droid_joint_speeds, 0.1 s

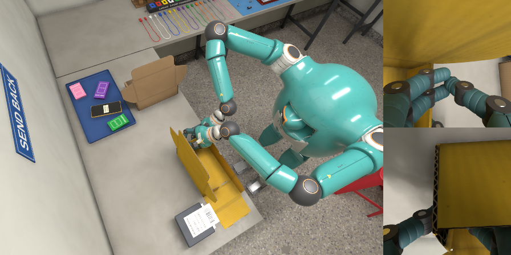R joints 120 67 -114 127 43 -59 15, 535 -174 43, 63 2 -77, -3 100 0, 11, tips 0 -12 143, 12 17 147, -12 14 145. L joints 109 26 -78 84 -124 54 13, 592 -177 109, 54 -46 -70, -2 -84 54, 0, tips 0 5 144, 12 -4 146, -12 -3 146. Torso joints 433. Base. Camera 794 163 956, -28 -40 -88, -87 50 5

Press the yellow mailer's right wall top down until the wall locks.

[0.00, 0.00, 0.00, 0.00, 0.00, 0.00, 0.00, 1.00, 0.000, 0.000, 0.000, 0.000, 0.000, 0.000, 0.000, 0.000, 0.000, 0.00, 0.00, 0.00, 0.00, 0.00, 0.00, 0.00, 1.00, 0.000, 0.000, 0.000, 0.000, 0.000, 0.000, 0.000, 0.000, 0.000, 0.000, 0.000, 0.000, 0.00]
